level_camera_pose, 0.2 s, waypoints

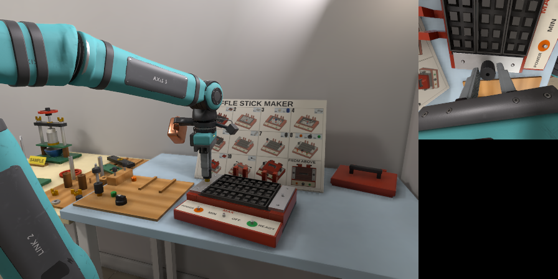R -14 279 746, 0 100 0, -19 0 -98, 33. Camera 368, -1 24 97, 100 2 0
R496570436500600500481500402033

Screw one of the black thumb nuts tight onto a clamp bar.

R496570436500600500545500411033
